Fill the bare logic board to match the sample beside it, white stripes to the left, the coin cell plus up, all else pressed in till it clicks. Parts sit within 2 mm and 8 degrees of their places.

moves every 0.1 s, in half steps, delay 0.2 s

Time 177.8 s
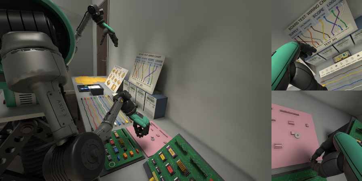C519 R507606380501600500600499492000t515536624i517555626m506543573r490540565l479539558e469561296 L452500480499600499417499445096t515512623i521394624m504394625r487393622l472396602e376511489

R399504483500462502500
R399508483500462502500
R403512482498462502500e491470455
R409514483498464500500e495472462
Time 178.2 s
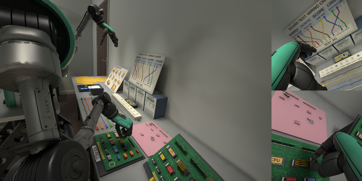C519 R486607376501600500598499520000t515536624i517555626m506543573r490540565l479539558e464556284 L452500480499600499417499445096t515512623i521394624m504394625r487393622l472396602e376511489

R426522486500470500500
R445530490500476502500
R470532493
R489526498500496502500
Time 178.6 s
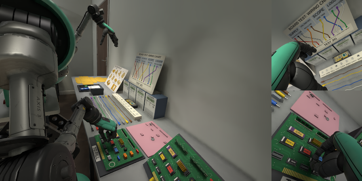C519 R470611372501600500591499542000t515536624i517555626m506543573r490540565l479539558e463552278 L452500480499600499417499445096t515512623i521394624m504394625r487393622l472396602e376511489

R498514500
hold
hold
R500500500500508500500
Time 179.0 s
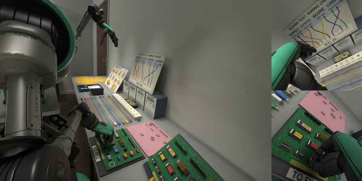C519 R469615372500600500590500543000t515536624i517555626m506543573r490540565l479539558e462552277 L452500480499600500417499445096t515512623i521394624m504394625r487393622l472396602e376511489

R500502500500514500500
R502506500500512500500
R504508499
R504506499
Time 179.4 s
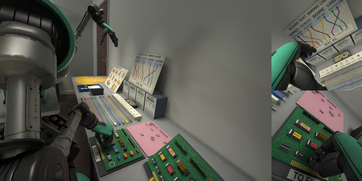C519 R469615372500600500593500537000t515536624i517555626m506543573r490540565l479539558e460554278 L452500480499600500417499445096t515512623i521394624m504394625r487393622l472396602e376511489

hold
hold
hold
R500500500t501507498i500495498m500500499r500500499
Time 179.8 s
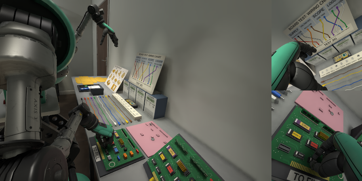C519 R469616372500600500593500536000t515536624i517555626m506543573r490540565l479539558e460554279 L452500480499600500417499445096t515512623i521394624m504394625r487393622l472396602e376511489

R500502500t502513496i501489496m500500497r500500497l500501498
R500504500t503518494i503484493l500500497
R500506500i503484493m500500497r500500497
R500506500m500500497r500500497l501501498
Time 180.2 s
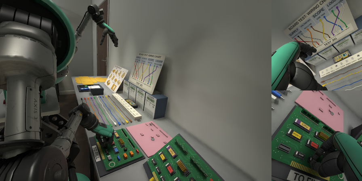C519 R469616372500600500593500536000t515538624i516554625m506543571r490540563l479539557e460554279 L452500480499600500417499445096t515512623i521394624m504394625r487393622l472396602e376511489

R500508500m500500497l501501498
Rt503514495i502487495m500500497r500500497l501501498
Rt502509497i501492497m500500497r500501498l500500498
hold
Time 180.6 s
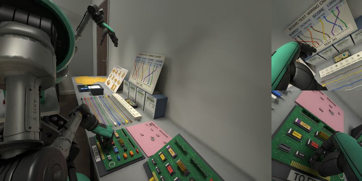C519 R469617372500600500593500536000t515538624i517553625m506544567r490540560l479540554e460554279 L451500480500600500417499445096t515512623i521394624m504394625r487393622l472396602e376511489

hold
R500504498t502506499i501496499
R500500498t500501500i501500500m500500501r500499500l500500501
R500498498t500499500i500501500
R500496500i500501500
R500488500t500498500i499502500
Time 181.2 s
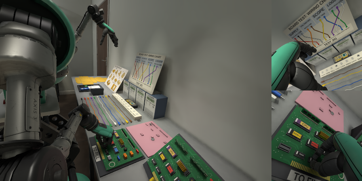C519 R469617372500600500593500537000t515536624i517555626m506544566r490540559l479540553e460554278 L452500480499600500417499445096t515512623i521394624m504394625r487393622l472396602e376511489

R502478502500498498500t500497500i499502500
R510468508500490498500t500491500i499510500m500500502r500500502l500500502
R522462520500482500500t500490500i499512500m500501504r500500504l501499503
R542466537500472502500r500499504l501498503
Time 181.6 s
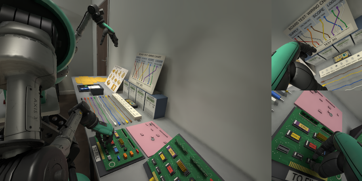C519 R470613373501600500592499539003t515533624i516558625m506544567r490540559l478540554e462553278 L452500480499600500417499445096t515512623i521394624m504394625r487393622l472396602e376511489

R556476548500466502500m500501503r500500502l501499503
R568484556500462500500m500500502r500500502l500500502e553488524
R570488560502462500500m500500502r500500502e555488530
R573490562502462500500m500500502l500500501
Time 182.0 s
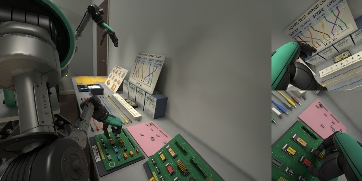C519 R479607380500600499583500556016t515525624i515568625m506545571r491539563l479538557e468552280 L452500480499600500417499445096t515512623i521394624m504394625r487393622l472396602e376511489

R573494562502462502500r500500502l500500501
R573496562502462502500l500500501
R571496562502462500500m500499501
R571498562500462500500
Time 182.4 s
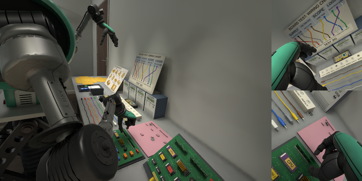C519 R495606395500600500561500579017t515525624i515568625m506545573r491539565l479539559e480550290 L452500480499600500417499445096t515512623i521394624m504394625r487393622l472396602e376511489

R571498562500462500500m500499501
R573500562502462500500m500500501
R573502562502462502500r500501500
R573502562502462502500
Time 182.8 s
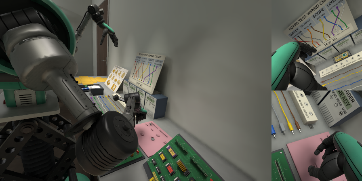C519 R508605407501600499540501592016t515525624i515568625m506543574r491540566l479539559e487549299 L452500480499600500417499445096t515512623i521394624m504394625r487393622l472396602e376511489

R572502560502462500500
R572506560500462500500
R570508560500462500500
R561510554502468500500
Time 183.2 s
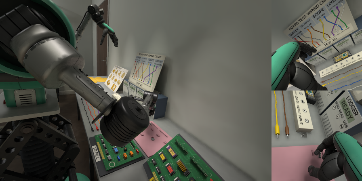C519 R525606422500600499509501600016t515525624i515568625m506544574r491540566l479539559e495546320 L452500480499600500417499445096t515512623i521394624m504394625r487393622l472396602e376511489

R549514542502476498500
R529520525502488498500
R514522512
R505516503
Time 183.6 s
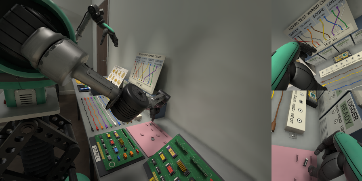C519 R535609431500600500491500600016t515525624i515568625m506544574r491540566l479539559e495543339 L452500481499600500417499445096t515512623i521394624m504394625r487393622l472396602e376511489

hold
R500500500
hold
hold
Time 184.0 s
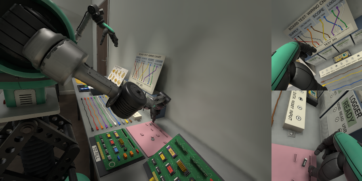C519 R536611432500600500491500600016t515525624i515568625m506544574r491540566l479539559e494543341 L452500480499600500417499445096t515512623i521394624m504394625r487393622l472396602e376511489

R496500499500498500500
R491504496498496500500
R489504494
R491506496500498500500
R495512497
R498518498
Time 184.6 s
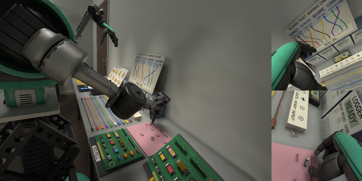C519 R534612431500600500489500599016t515525624i515568625m506544574r491540566l479539559e494544339 L452500480499600499417499445096t515512623i521394624m504394625r487393622l472396602e376511489

R498524498
R500528500
R500526500
R500518500
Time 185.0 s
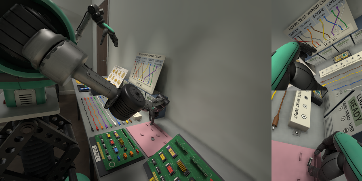C519 R534615431500600500489500599016t515525624i515568625m506544574r491540566l479539559e493545340 L452500480499600500417499445096t515512623i521394624m504394625r487393622l472396602e376511489

hold
R500504498
Ri499502500
hold
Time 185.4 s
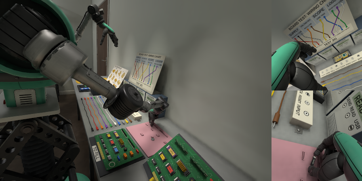C519 R534619431500600500489500599016t515525624i515568625m506544574r491540566l479539559e492546343 L452500480500600500417499445096t515512623i521394624m504394625r487393622l472396602e376511489

Rt500502500i499499500
R500504498t500505500i500497500
Ri500496500
Rt500505500i500496500
Rt500504500i500495500
Rt500504500
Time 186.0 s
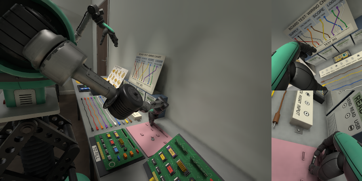C519 R534619431500600501489499599011t515529624i515566625m506544574r491540566l479539559e492546343 L452500480499600499417499445096t515512623i521394624m504394625r487393622l472396602e376511489

Rt501500500i500498500
Rm500500499r499500499
Rl500500499
Rt500503499i501497499m500500498
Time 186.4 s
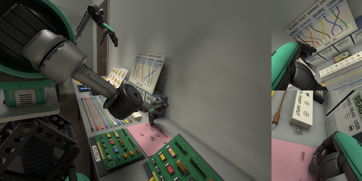C519 R534619431500600501489499599010t515529625i515565626m506544574r490540566l479539559e492546343 L452500480500600500417499445096t515512623i521394624m504394625r487393622l472396602e376511489

R499502496r500500499
hold
hold
hold
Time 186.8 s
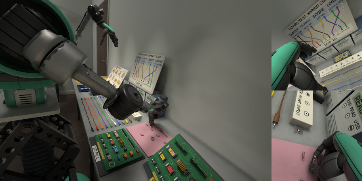C519 R533619431500600500489500599009t515530624i515565625m506544572r490540565l478539558e492546342 L452500480499600499417499445096t515512623i521394624m504394625r487393622l472396602e376511489

R500500498
R500492500
R500482498
R493464497500496500500
R482454489500494500500
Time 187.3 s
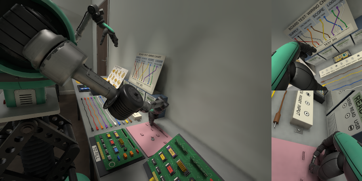C519 R533617431500600500489500599009t515530624i516565625m506544572r490540564l478539558e493546341 L452500480499600499417499445096t515512623i521394624m504394625r487393622l472396602e376511489

R457454478500492500500e514496434
R432464462500490502500e511500417
R416474453500488502500
R409482450500488502500
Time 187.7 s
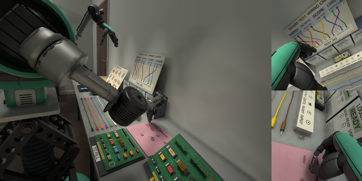C519 R525608426501600500483500599009t515530624i516565625m506544572r490540564l478539558e495545328 L452500481499600499417499445096t515512623i521394624m504394625r487393622l472396602e376511489

R405490449498488502500
R404494447498488502500
R404496447500488502500
R405498449500490502500
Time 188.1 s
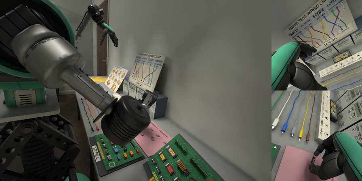C519 R506606415501600500475500597009t515530624i516565625m506544572r490540564l478539558e494546311 L452500480499600499417499445096t515512623i521394624m504394625r487393622l472396602e376511489

R405500449498490502500
R405502449498488502500
R404504447500488502500
R406506447500488500500
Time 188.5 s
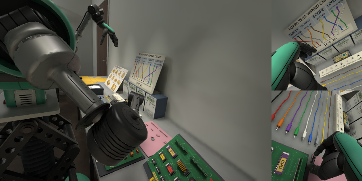C519 R486606403500600500468500595009t515530624i516565625m506544572r490540564l478539558e490544298 L452500480499600499417499445096t515512623i521394624m504394625r487393622l472396602e376511489

R409508450498488500500
R414512453498488502500e485488466
R429522460500490502500
R450530471500494500500
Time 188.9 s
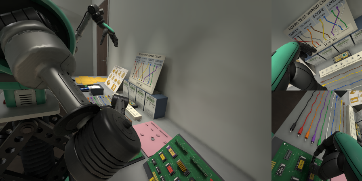C519 R469607393501600500461500592009t515530624i516565625m506544572r490540564l478539558e487543291 L452500480499600499417499445096t515512623i521394624m504394625r487393622l472396602e376511489

R473532485
R491526494
R498516500
hold
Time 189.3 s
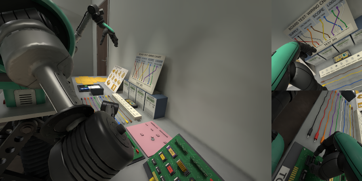C519 R461614388500600500458500591009t515530624i516565625m506544572r490540564l478539558e484543287 L452500480499600500417499445096t515512623i521394624m504394625r487393622l472396602e376511489

R500500500
hold
hold
hold
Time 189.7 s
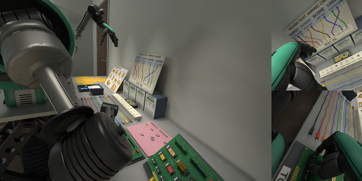C519 R460614388500600500458500591009t515530624i516565625m506544572r490540564l478539558e484543287 L452500480499600500417499445096t515512623i521394624m504394625r487393622l472396602e376511489

R498500498500498500500
R495502497500496500500
R496506499
R498510502
hold
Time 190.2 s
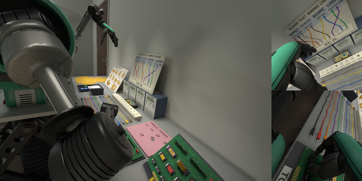C519 R460615388500600500456500590009t515530624i516565625m506544572r490540564l478539558e484543287 L452500480499600500417499445096t515512623i521394624m504394625r487393622l472396602e376511489

hold
hold
R502500500t501506499i500493499
R502502500t501512497i501488497m500500498r500501498l501501498
R500504500t502518495i502482495m500500497r500500497
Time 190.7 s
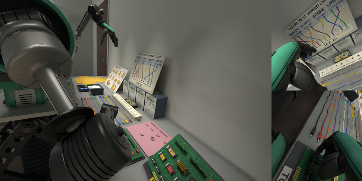C519 R460616388500600500456500590009t515530624i516565625m506544572r490540564l478539558e484544287 L452500480499600500417499445096t515512623i521394624m504394625r487393622l472396602e376511489

R500506500i503483494m500500497r500500497l501501497
R500510498i503484494m500500497r500500497
R500514498t501513496m500500497r500500497l500500498
Rm500500497l500500498
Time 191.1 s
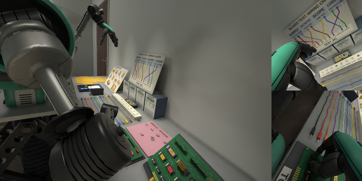C519 R460616389500600500456500590000t516536623i516558624m507544569r490540562l479540556e484544287 L452500480500600500417499445096t515512623i521394624m504394625r487393622l472396602e376511489

Rm500500497r500501497l500501498
hold
Ri502488496m500500497r500501498l500501498
hold
